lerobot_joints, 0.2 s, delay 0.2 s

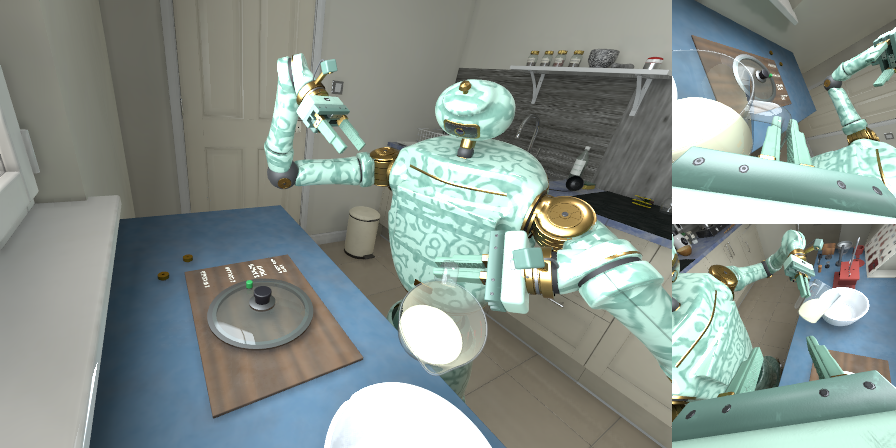R joints 92 34 -17 109 -102 127 -56, 415 -134 406, -13 81 -57, 99 16 1, 62. L joints 57 59 -20 126 -85 75 -6, 457 146 266, 14 -91 -39, -68 -38 63, 10. Torso joints 184. Base. Camera 912 311 526, -67 -61 -42, -71 69 12
{"right_j1.pos": 91.9, "right_j2.pos": 33.8, "right_j3.pos": -17.4, "right_j4.pos": 108.7, "right_j5.pos": -102.3, "right_j6.pos": 126.7, "right_j7.pos": -55.9, "right_grip.pos": 56, "left_j1.pos": 57.2, "left_j2.pos": 58.9, "left_j3.pos": -19.9, "left_j4.pos": 126.0, "left_j5.pos": -85.2, "left_j6.pos": 74.8, "left_j7.pos": -5.8, "left_grip.pos": 9, "t1.pos": 184.3, "forward.pos": 0.0, "left.pos": 0.0, "turn_left.pos": 0.0}

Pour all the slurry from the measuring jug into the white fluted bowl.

{"right_j1.pos": 91.9, "right_j2.pos": 33.9, "right_j3.pos": -17.3, "right_j4.pos": 108.8, "right_j5.pos": -102.3, "right_j6.pos": 126.7, "right_j7.pos": -55.8, "right_grip.pos": 56, "left_j1.pos": 55.0, "left_j2.pos": 56.8, "left_j3.pos": -20.2, "left_j4.pos": 119.0, "left_j5.pos": -80.4, "left_j6.pos": 76.9, "left_j7.pos": -8.0, "left_grip.pos": 0, "t1.pos": 184.5, "forward.pos": 0.0, "left.pos": -0.1, "turn_left.pos": 0.0}
